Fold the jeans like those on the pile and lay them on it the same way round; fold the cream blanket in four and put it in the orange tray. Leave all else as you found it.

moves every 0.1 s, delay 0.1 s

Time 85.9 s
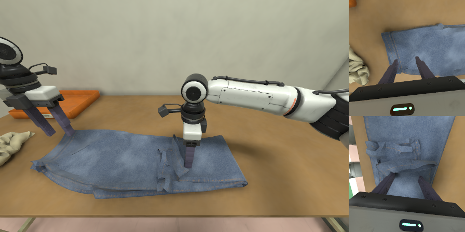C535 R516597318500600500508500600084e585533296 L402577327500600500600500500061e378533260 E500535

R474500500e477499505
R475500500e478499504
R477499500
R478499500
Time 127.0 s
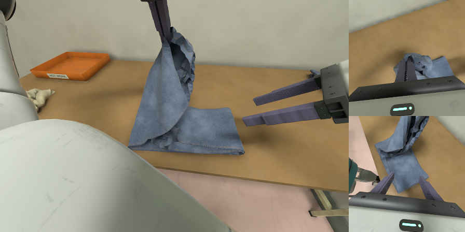C548 R555555307447576538559502580094e623533220 L500530356514588545595500470003e421500320 E535548

R478481531503487503504e480494538
R479481528503488503500e479492534
R482483525503489503500e479493529
R486487520503492502500
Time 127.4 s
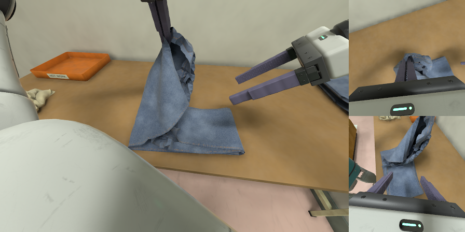C548 R547548318438572530544501590098e616530233 L500531356514588545595500470003e421500320 E535548

R491492514502495501500
R495494507501497501500
R498498502500499501503
R500500500
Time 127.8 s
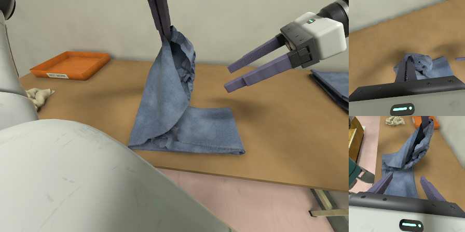C548 R543544323434571526537500593098e609528241 L500530356514588545595500470003e421499319 E535548

hold
hold
hold
hold
R497501502501504501494
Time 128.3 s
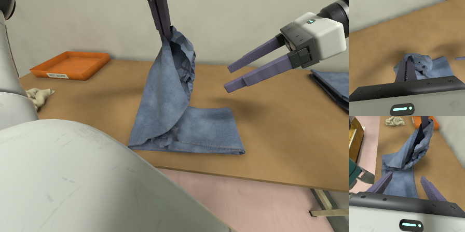C548 R543544323434570526537500593101e610528241 L500530356514588545595500470003e421499319 E535548

R492502505502507502485
R488502507503510503500
R485502508504512505476
R484503508505513506500
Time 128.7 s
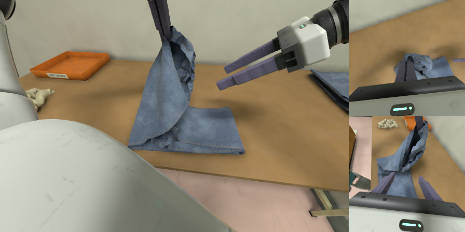C548 R538545326436566538550499586077e612530238 L500530356514588545595500470003e421499319 E535548

R484503509505513506491
R484502509504513505500
R485502509504513505491
R485502509505513506500
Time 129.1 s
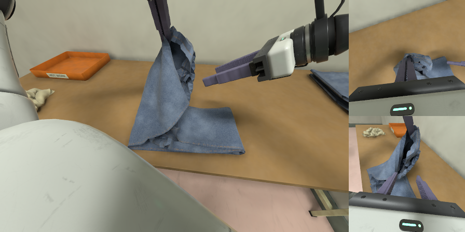C548 R532546330440558555567498574059e614532236 L500530356514588545595500470003e421499319 E535548

R485502508505512506493e502495497
R486502507504511505500e499494501
R488501506503511504496e498494502
R490502505502509504500
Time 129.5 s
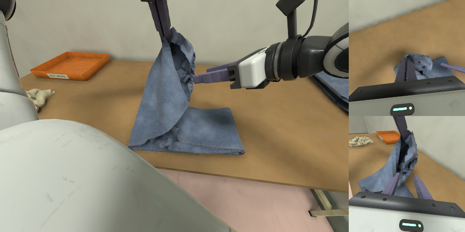C548 R526548334447550569579499561048e614530236 L500530356514588545595500470003e421500320 E535548

R493501503502506503500
hold
R499500500
R500500501
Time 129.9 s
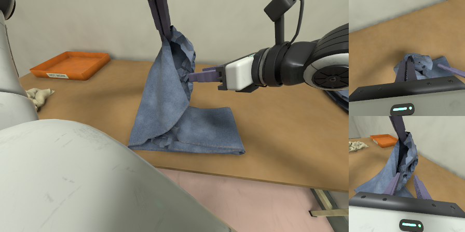C548 R524547334450547572582500557048e613530237 L500530356514588545595500470003e421499319 E535548

hold
hold
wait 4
R498501500500500500495
R495501501500500500485
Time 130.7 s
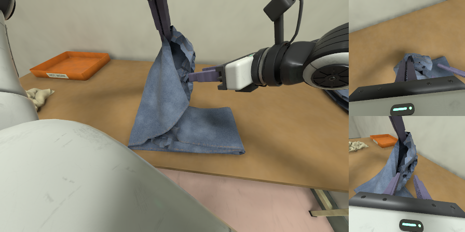C548 R524547335449547572582500557048e613530237 L500530356514588545595500470003e421499319 E535548

R492502502
R491503502500500500478
R490504503
R491504504
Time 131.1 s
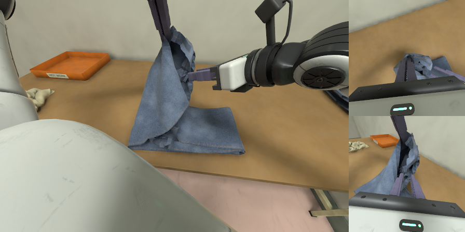C548 R520548335449547572582500557026e611530240 L500530356514588545595500470003e421499319 E535548

R491504505
R492505506
R493506507
R493506509
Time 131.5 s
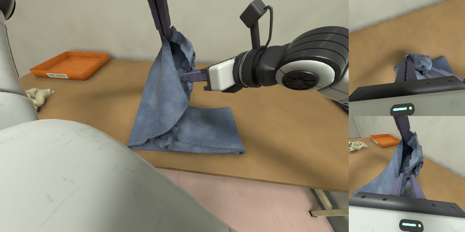C548 R516551338449547572582500557026e608532243 L500530356514588545595500470003e421499319 E535548

R494505510
R495505509
R497504507
R498503506
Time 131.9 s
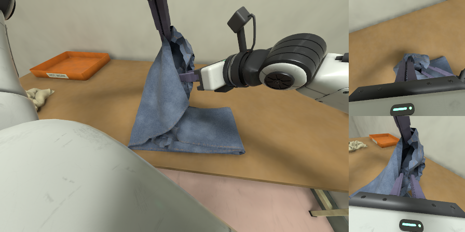C548 R514553342449547572582500557026e605533246 L500530356514588545595500470003e421499319 E535548

R499502503
hold
hold
hold
R500500500500500500474
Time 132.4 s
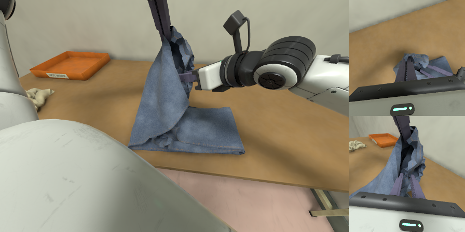C548 R514554343449547572582500557026e605533246 L500530356514588545595500470003e421499319 E535548

hold
hold
hold
hold
hold
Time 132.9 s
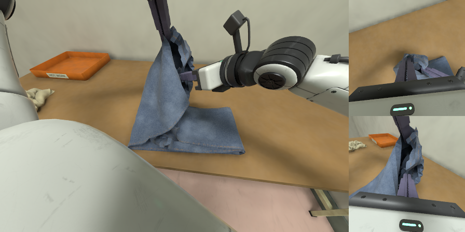C548 R514554343449547572582500557002e605533246 L500530356514588545595500470003e421499319 E535548

hold
R501500500
R506499497
R511497492 L501499500
R515495487e513494486 L503500500
R517494484 L504501500
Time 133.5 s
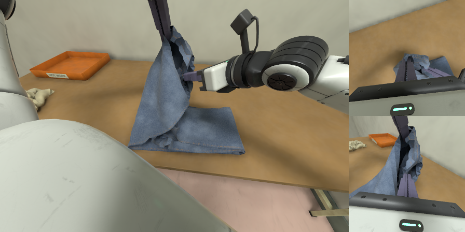C548 R517553341449547572582500557002e607533244 L500530356514588545595500470003e421499319 E535548

R517493483 L505501500e503495501
R516493482 L507501501
R514493481 L508503501
R513493481 L508504500
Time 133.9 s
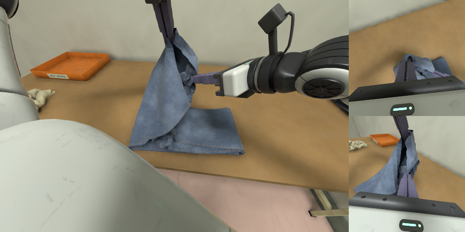C548 R524551333449547572582500557002e613531237 L502532356514588545595500470004e423499320 E535548

R511492481499500499500 L508503500
R509492479498500498500 L509503501
R508492478496500497500 L511504501
R506492478495500497500 L513505501
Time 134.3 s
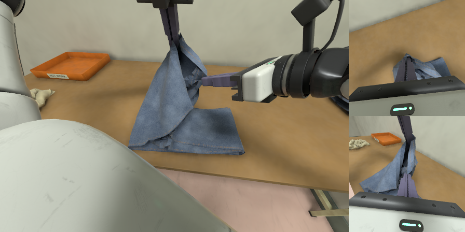C548 R529547323451550571582500557002e619528228 L507534356514588544595500470004e427498321 E535548

R505493478495500497500 L513506502
R504494480496500497500 L512506502
R502495483497499498500 L510504502
R501497486497499499500 L507503503
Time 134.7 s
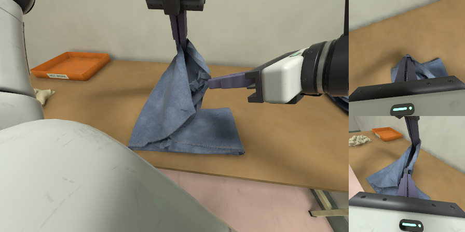C548 R531544316453556568582500557002e620524224 L513536356515589544595500469004e431497322 E535548

R500498491
hold
hold
hold
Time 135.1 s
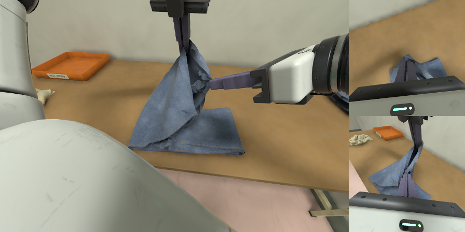C548 R531543314453557568582500557002e620523224 L514537355515589543595500469004e432497323 E535548

hold
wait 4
R505504496497501501500 L503502504501498501500
R510507496495503503500 L509506503500497503500
R515511496493505505500 L515510502499497505500
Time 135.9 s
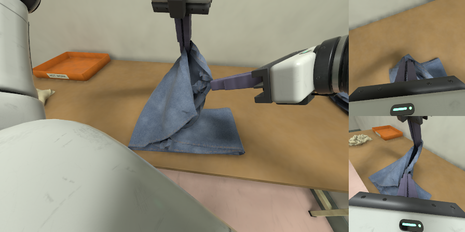C548 R533544314454558567584504555002e621524223 L516538355513590543595501469004e435496323 E535548

R517513496491506507500 L518513501498498506500
R517514496490506508500 L519515500497499506500e529495502
R517515496490506508500 L518516500497499505500e529496501
R517516497490507507500 L518516500497499505500
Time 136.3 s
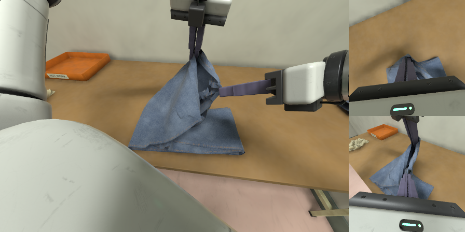C548 R540550313453561564587520545002e623528219 L525544354504592538595508470004e448494324 E535548

R515516497490507507500 L517517499497499506500
R514517497491508508500 L516518499497499506500
R514517497491508508500 L516518499498499505500
R513518497491508507500 L516518500498499504500
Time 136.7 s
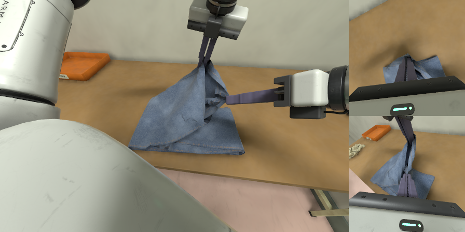C548 R546557312453564560588535532002e625531216 L532552353496594533594514470004e460496325 E535548

R513519498490508507500e502503494 L515518500498499504500
R512519498491509507500 L514518500498499504500
R511519497491509507500 L514519500499499504500
R511520497491508506500 L514519500499499504500
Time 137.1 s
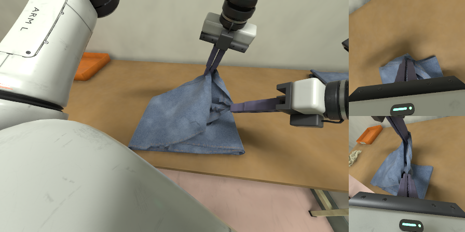C548 R551564311454567558587547515002e626533213 L539560353490595530594519471004e471499325 E535548

R510521498491508506500 L513520500498499504500
R508520498491508506500 L511519500498499504500e522508497
R507518498492507506500 L509517501499499504500e519507496
R506515497494506505500 L507512501e514506498
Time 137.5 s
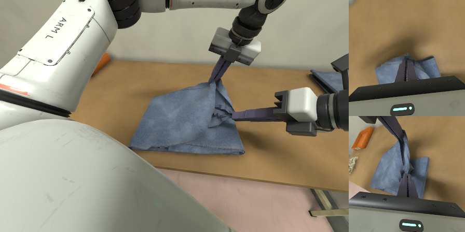C548 R554572310454570554583556500002e626536211 L544568352484595527593524471004e480503324 E535548

R504511498496504503500 L504509501500500502500e509505499
R502506499497502501500 L502504501500500501500
hold
R500502499
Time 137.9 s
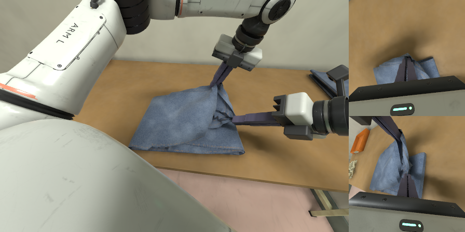C548 R555575310454571554581558494002e626537211 L545570352482595526592525471004e483505323 E535548

L499500502
L499500501
R502504497499501501500 L502503500
R505507495 L505506498500499500500
R507510493498502502500 L507510496499499500500
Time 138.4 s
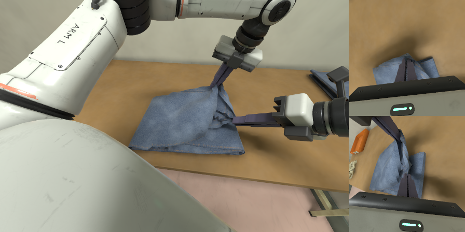C548 R556576309454571554581558493002e627538210 L546571352482595526592525471004e483505324 E535548

R508512492498503502500 L508514495499499500500
R508513492498503502500 L508515495499499500500
R508514492497503502500 L508515495
R508513492 L507516496500500501500
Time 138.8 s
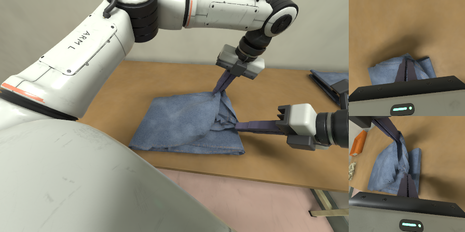C548 R559581306454570554579561488002e628541205 L550578349482595523592525471004e488509323 E535548

R507512492498501501500 L506516497500500501500
R506512493 L505516497
R505511494 L504514498
R505508495 L503511500
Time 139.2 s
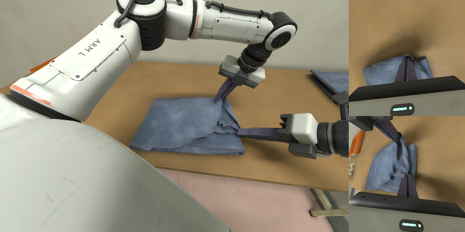C548 R562586304454570554578561487002e628543201 L552585346481595523592526470004e491513323 E535548

R504506496 L502508501e502501499
R502504497 L500504501
L499501502
R500502498
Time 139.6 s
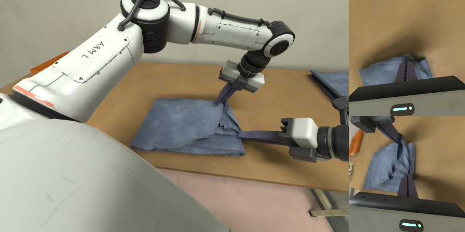C548 R563587303454571554578561487002e628543200 L553587346481596523592525470004e492513322 E535548

hold
L499501503500499500510
L500500503500499500504
L501500503501499500512
L502500502
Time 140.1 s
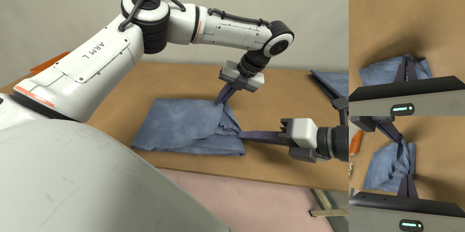C548 R563587303454571553578561487002e628543200 L553587346481596522592525471013e492514322 E535548

L504500500501500500514
L505499501
L505499501500500500530
L506499499
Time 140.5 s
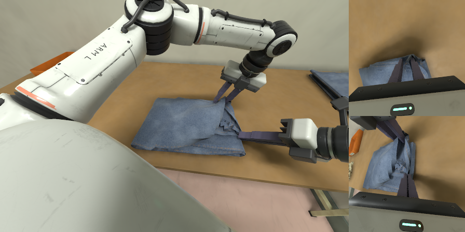C548 R563587303454571553578561487002e628543200 L555587346481596523592525471037e494514321 E535548

L507499499500500500508
L508498499
L509497499501500500505
L508496499501500499500
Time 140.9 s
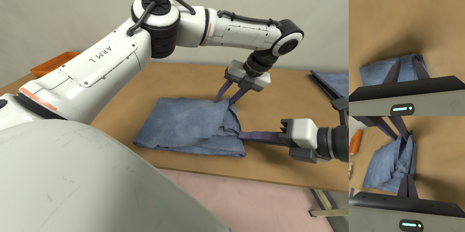C548 R563587303454571553578561486002e628543200 L558586346481595522592526471050e497515320 E535548

L505494499500500497500
L501487497499500494500
L497480494499500492500
L494476492499500491500e472480509
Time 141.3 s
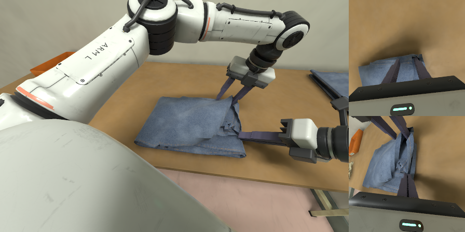C548 R563587303454571553578561487002e628543200 L559582345486597522594520471050e496513320 E535548

L492474491499500492500
L491477492499500494500
L493483494499500496500
L496491496
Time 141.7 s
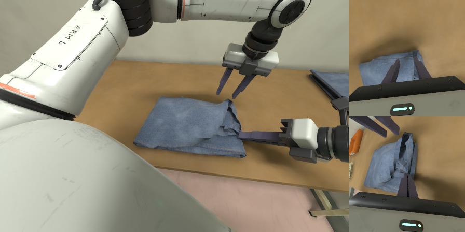C548 R563587303454571553578561487002e628543200 L556571341498598521595509470050e482505324 E535548

hold
hold
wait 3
L500500500500500500503
L497500495499503500500
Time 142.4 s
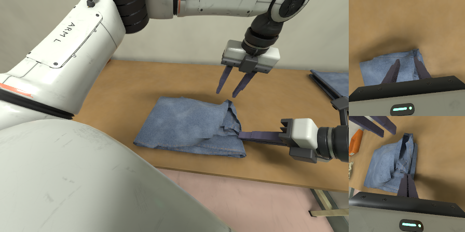C548 R563587303454571553578561487002e628543200 L555570341497598521595509471050e482504324 E535548

L493500490498506500504
L489499484497509500500
L486499479497512501503
L485500476497513501500e483496504
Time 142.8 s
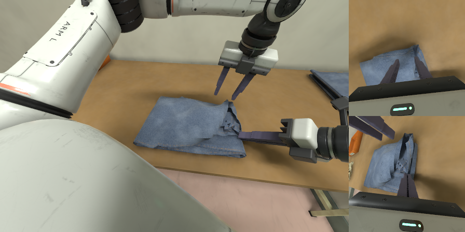C548 R563587303454571553578561487002e628543200 L552570335500598518591508460057e476504326 E535548

L486500475496513501503e484496503
L486500474496512501500
L486501474497511501500
L486504473498507501500
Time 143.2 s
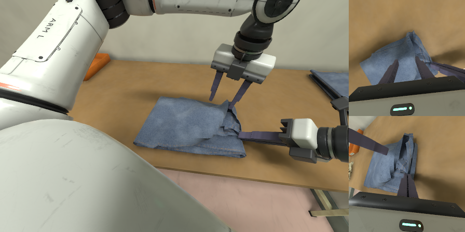C548 R563587303454571553578561487002e628543200 L546570324502599514582506443060e470503327 E535548

L486507472
L487511473
L489513476499500500500e497499500
L491512481e499498499
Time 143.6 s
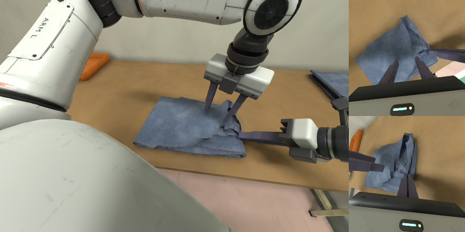C548 R563587303454571553578561487002e628543200 L540574312502599513580506440060e467503328 E535548

L494509487
L497505493
hold
hold
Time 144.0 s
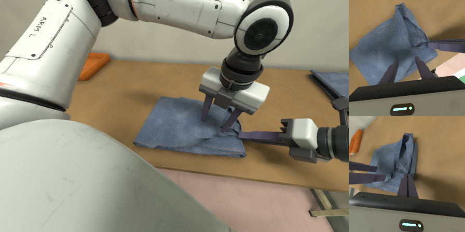C548 R563587303454571553578561486002e628543200 L538577308502599512580506440060e467502328 E535548

hold
L499504499499500501503
L498508499498500502508
L497512499498500503500
L497514498497500503510
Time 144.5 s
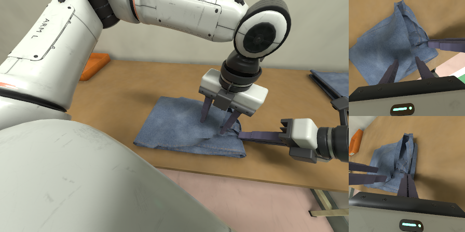C548 R563587303454571553578561486002e628543200 L537580307500600510579506440060e468504328 E535548

L498515498497500503500
L499513499498500502500
L499512500499500501500
L499511500
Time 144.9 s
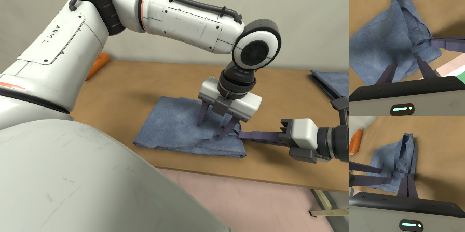C548 R563587303454571553578561487002e628543200 L536586307496600507579507439070e470508329 E535548

L500509500
L500507500
L500505500
L500504500
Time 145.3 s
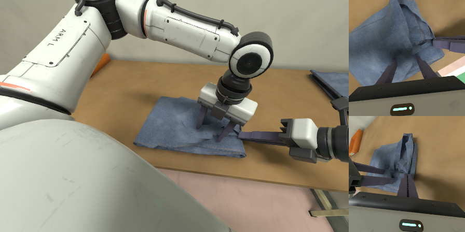C548 R563587303454571553578561487002e628543200 L536589307496600506579507439070e470509330 E535548

hold
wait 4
L500501500500500500490
hold
hold
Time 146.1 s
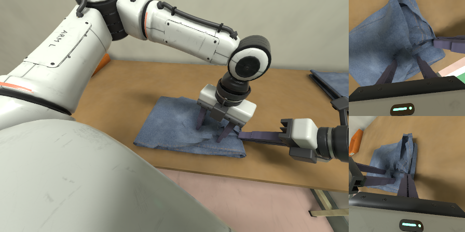C548 R563587303454571553578561487002e628543200 L536590307496600507579507439070e470509330 E535548

hold
L501501499500500500490
hold
hold
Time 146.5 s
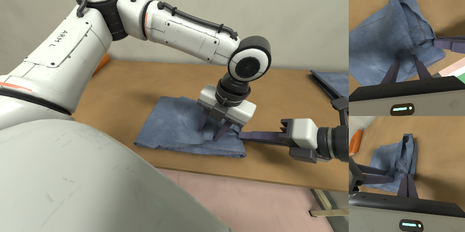C548 R563587303454571553578561486002e628543200 L536590307495600507579508439051e471509330 E535548

L500500500500500500489
hold
hold
hold
L500501500499500499490
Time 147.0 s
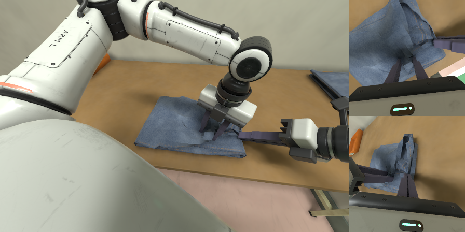C548 R563587303454571553578561487002e628543200 L536590307495600507579508439040e471509330 E535548

hold
hold
hold
L501500500500499500490
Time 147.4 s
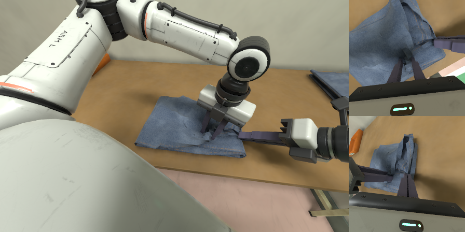C548 R563587303454571553578561487002e628543200 L536590307496600506579507439031e470510330 E535548

hold
L500501500500500500497
hold
hold
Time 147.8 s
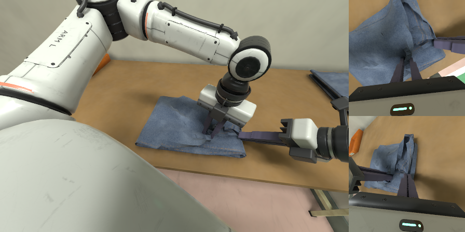C548 R563587303454571553578561486002e628543200 L536590307496600507580508440019e470510330 E535548

L501500500500500500490
hold
hold
L500501499500500500495
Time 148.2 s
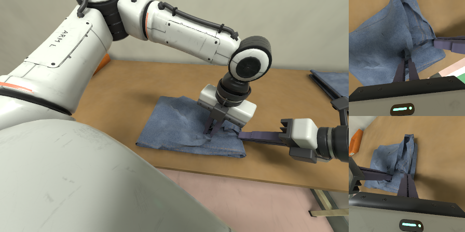C548 R563587303454571553578561487002e628543200 L536590307495600507579508440010e471509330 E535548

L500501499500500500495
hold
hold
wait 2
L500497500500500498500
